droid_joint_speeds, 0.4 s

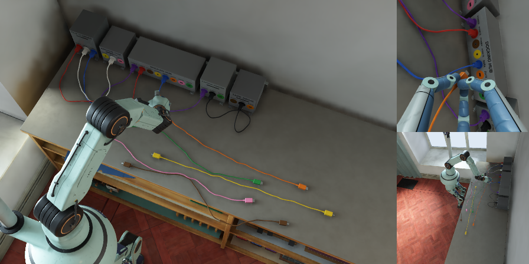R joints 19 40 107 -70 -39 91, 611 -64 910, 69 37 -62, 69 -59 42, 6, tips 0 -14 146, -3 -1 137, -12 10 147. Torso joints 286. Base. Camera -202 -557 2512, 41 15 -90, 36 -93 0

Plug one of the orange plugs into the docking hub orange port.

[-0.24, 0.04, -0.01, 1.27, 0.27, -0.47, 0.84, 0.000, 0.010, -0.013, -0.013, -0.008, -0.015, 0.013, -0.008, -0.020, 0.000, 0.000, 0.000, 0.000]
